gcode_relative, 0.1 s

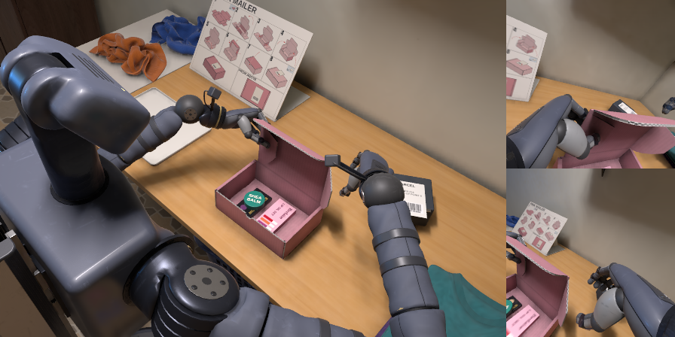R 561 -165 1007, 12 40 -91, 93 27 24, 58, tips 15 10 125, 21 83 125, 4 83 125, -13 84 121, -27 85 109. L 568 84 949, 11 -88 -47, -99 -11 -4, 2, tips 16 -30 123, 21 -47 124, 4 -47 125, -12 -48 120, -27 -49 108. Base. Camera -93 -463 1752, 51 46 -73, 70 -71 4

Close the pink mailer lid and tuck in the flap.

T1 G91 G1 X0.1 Y-4.9 Z-13.2 A1.4 B3.4 C1.9 S57.1
T2 G91 G1 X0.0 Y0.0 Z0.0 A0.0 B0.0 C0.0 S0.0
